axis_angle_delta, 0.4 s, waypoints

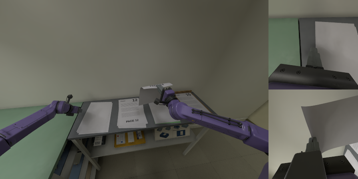R 598 -246 1171, 99 14 3, 3 1 -100, 2. L 689 357 931, 55 -15 -82, -27 -96 0, 0. Base. Camera 137 -13 1510, 80 -12 -59, -15 -99 0

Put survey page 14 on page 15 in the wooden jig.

right position: 2.6 -16.5 -0.5; rotation: 0.13 -0.99 -0.05 4.5; gripper: 0.0
left position: 0.0 0.0 0.0
base: 0.0 0.0 0.0
